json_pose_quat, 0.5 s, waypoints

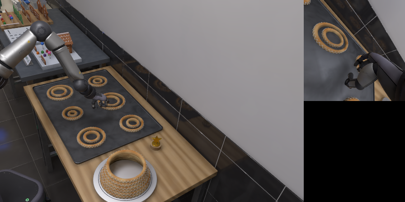R 375 -502 81, 0 -1 -100, 72 -69 0, 14, tips 14 21 91, 14 58 91, 6 36 62, -8 34 55. Base. Camera -652 -1095 1022, 77 23 -60, 35 -93 9
{"arm": {"position": [0.375, -0.502, 0.081], "rotation": [0.002, 0.920, 0.391, -0.003], "gripper": 0.014, "thumb": [0.014, 0.021, 0.091], "index": [0.014, 0.058, 0.091], "middle": [0.006, 0.036, 0.062], "ring": [-0.008, 0.034, 0.055]}, "base": [0.000, 0.000, 0.000]}

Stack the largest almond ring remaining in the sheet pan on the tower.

{"arm": {"position": [0.466, -0.440, 0.035], "rotation": [0.000, 0.887, 0.463, -0.001], "thumb": [0.014, 0.020, 0.091], "middle": [0.006, 0.036, 0.061]}}
